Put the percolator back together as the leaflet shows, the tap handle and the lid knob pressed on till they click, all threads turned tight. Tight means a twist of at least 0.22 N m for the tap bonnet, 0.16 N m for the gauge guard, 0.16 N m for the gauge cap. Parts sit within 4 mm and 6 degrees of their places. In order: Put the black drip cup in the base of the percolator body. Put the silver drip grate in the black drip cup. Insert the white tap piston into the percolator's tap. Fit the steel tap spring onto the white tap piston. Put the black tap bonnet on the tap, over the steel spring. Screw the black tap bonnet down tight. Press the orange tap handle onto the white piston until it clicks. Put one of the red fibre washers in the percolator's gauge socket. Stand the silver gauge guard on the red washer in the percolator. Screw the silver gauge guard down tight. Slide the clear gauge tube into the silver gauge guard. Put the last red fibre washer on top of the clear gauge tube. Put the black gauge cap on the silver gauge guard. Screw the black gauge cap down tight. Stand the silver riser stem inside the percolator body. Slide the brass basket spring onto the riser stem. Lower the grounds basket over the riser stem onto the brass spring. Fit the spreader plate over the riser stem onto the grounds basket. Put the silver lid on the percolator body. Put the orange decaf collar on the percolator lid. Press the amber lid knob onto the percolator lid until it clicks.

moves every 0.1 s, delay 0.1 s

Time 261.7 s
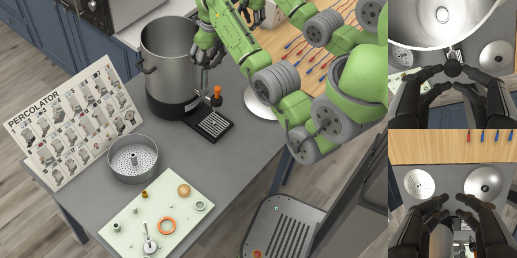C554 R559746555500600500574500433012t519486646i518514647m482514647r482486646e607703498 L518732489500600500580500560034t519525646i518475646m482491642r482509642e558688425

L502500500500484500500t500485496i500522493m500513495r500487495
Lt500485495i500524491m500518492r500481492
L500499498500505500500t500485495m500515494
L498500496500526500500t500487496i500520493m500511496r500489496
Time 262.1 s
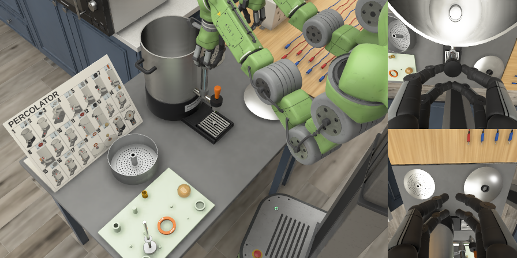C554 R559746555500600500574500433012t519486646i518514647m482514647r482486646e607704498 L519732489500600500564500577028t519522645i518478646m482494642r482505642e559687425

L495500494500548500500t500490497i500516494m500507497r500493497
L492500494500560500500t500493498i500512496m500503499r500497499
L492500496500559500500t500496499i500508498m500501500r500499500
L495500497500539500500t500498500i500503500m500501500r500499500
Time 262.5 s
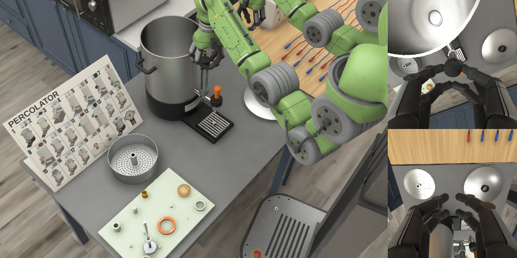C554 R559746555500600500574500433012t519486646i518514647m482514647r482486646e607704498 L516732488500600500598500522029t519523646i518478646m482494643r482506643e558690425

L499500498500512500500t500500499i500501500m500500499r500500499
L504500499500478500500t500501500i500499500r500501500
L508500500500452500500t500502500i500499500m500499500r500501500
Re499501501 L510499501500439500500t500502500i500498500m500498500r500502500e505490499
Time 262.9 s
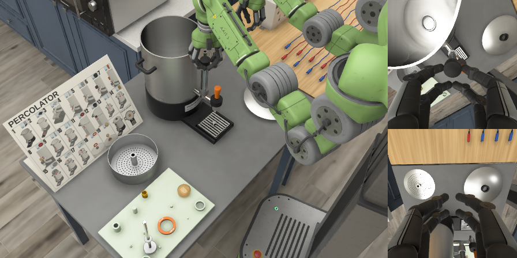C554 R559746555500600500574500433012t519486646i518514647m482514647r482486646e607704498 L516732488500600500598500520032t519524646i518476647m482493643r482508643e557690425

Re499502501 L509499503500440500500t500504500i500496500m500493501r500507501e503495501
L505499502500462500500t500504500i500496500m500485502r500515502
L502499500500484500500t500502501m500485503r500515503
L500499499t500499501i500501500m500488502r500511502
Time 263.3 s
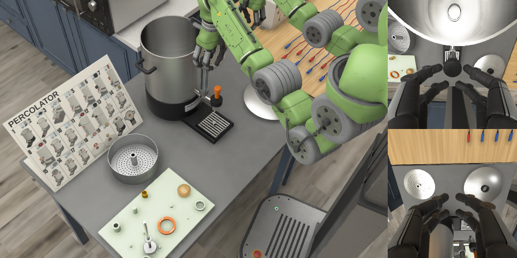C554 R559746555500600500574500433012t519486646i518514647m482514647r482486646e607704498 L519732489500600500564500577040t519528646i518472647m482483645r482517645e559687425

Lr500506501
hold
Lt500497500i500502500m500502500r500497500
L501499498t500495500i500505500m500504500r500496500
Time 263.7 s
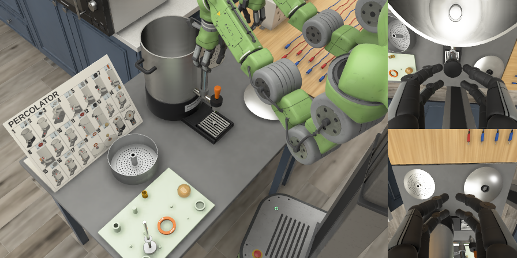C554 R559746555500600500574500433012t519486646i518514647m482514647r482486646e607704498 L519732489500600500564500577037t519527647i518474647m482475646r482525646e559687425

L501498498t500495500i500505500r500496500
Lt500498500i500502500m500501500
L500498498501504500500t500493497i500510496m500509497r500490497
L498498496501520500500t500486495i500520493m500518494r500482493
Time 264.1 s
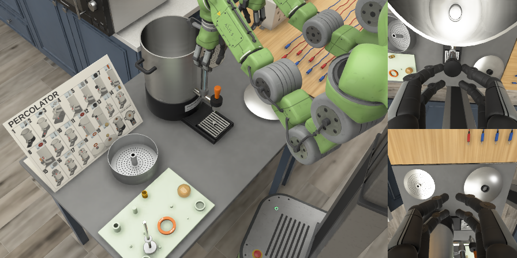C554 R559746555500600500574500433012t519486646i518514647m482514647r482486646e607704498 L519732489500600500564500577031t519523647i518476647m482478646r482521646e559687425

L496498494500538500500t500483493i500524490m500521491r500479491
L494498494500549501500m500514494r500486494e495510502
Re500497500 L493498495500551500500t499483494i500522492m500507498r500493498
L493498497500551500500t499486496i500519494m500503500r500497500
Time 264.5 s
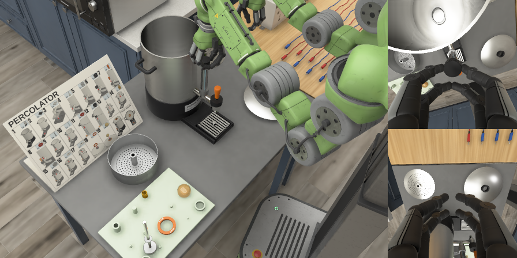C554 R559746555500600500574500433012t519486646i518514647m482514647r482486646e607704498 L517732488500600500594500533028t519522646i518478646m482493640r482505640e558689425

L493498498501547500500t500490497i500513496m500501500r500499500e495501504
L496498498501531500500t500497499i500505499m500501499r500499499e497499502
L500498498500509500500t501500500i500500499m500500499r500500499e499497501
L504499498500482500500t500501499i500499499m500499499r500501499
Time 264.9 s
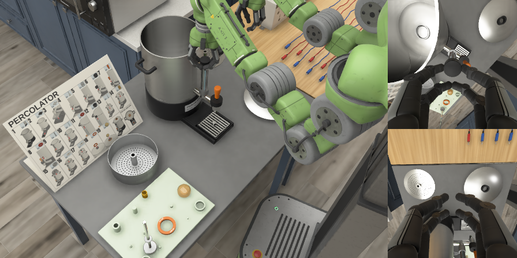C554 R559746555500600500574500433012t519486646i518514647m482514647r482486646e607703497 L515731488500600500598500480030t519523647i518477647m482492642r482506641e556691426

L507499498500461500500t500502499i500499499m500498499r500502499
L509499499500451500500t500502499i500498500m500498500r500502500e505494498
Re499501501 L508499500500449501500t500503500i500497500m500497500r500503500e504496499
L507500502500449501500t500501500e503499501
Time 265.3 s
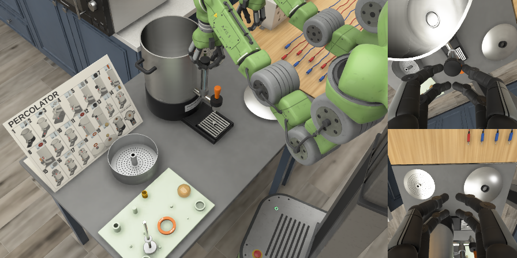C554 R559746555500600500574500433012t519486646i518514647m482514647r482486646e607703497 L517731488500600500595500533034t519525646i518475646m482491641r482508641e558688425

Re499501501 L507500503501452500500t499499501i500502501m500489506r500512506e502497502
L505500502500469500500t499497501i500504501e500498502
Lt500496500
Lt500498500i500503500m500500501r500501501
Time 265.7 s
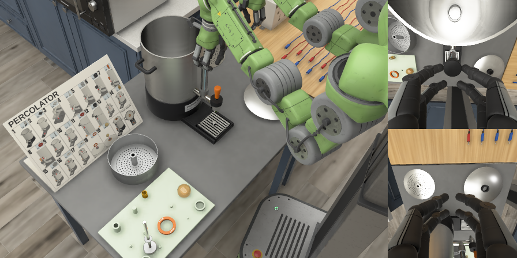C554 R559746555500600500574500433012t519486646i518514647m482514647r482486646e607703498 L519731489500600500564501577033t518524647i518476647m482481646r482519646e559687425

L500499497501504500500t500492497i500512496m500512496r500488496
L498499496501520500500t500486495i500521492m500521492r500479492
L495499494500539500500t500484494i500523491m500521491r500479491
L494499494500549500500t500487496i500520493m500510496r500490496
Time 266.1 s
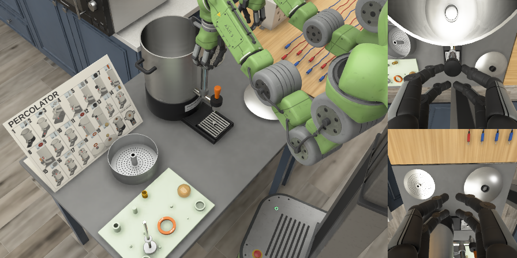C554 R559746555500600500574500433012t519486646i518514647m482514647r482486646e607703498 L518731489500600500576500565028t518522646i518478646m482494642r482506642e559688425

L493499496500551500500t500489497i500516495m500504499r500496499
L493499497500551500500t500491498i500511497m500500501r500500501
L493499498500548500500t500494499i500508498m500499501r500501501
L496499499500531500500t500498499i500503499m500500499r500500499
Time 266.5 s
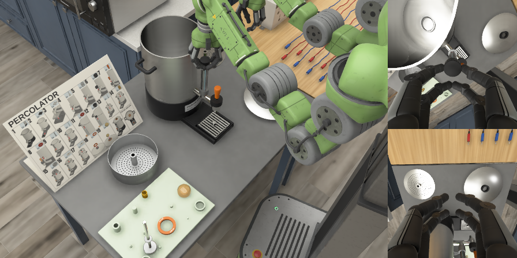C554 R559746555500600500574500433012t519486646i518514647m482514647r482486646e607703498 L515731487500600500600500498029t519522647i518478647m482493643r482507643e557691426

L500499499500508500500t500500499i500500499
L504499498500482500500t500501499i500499499m500500499r500500499
L507499498500462500500t500502500i500499500m500499500r500501500
L509499499500451500500t500502500i500498500m500498500r500502500
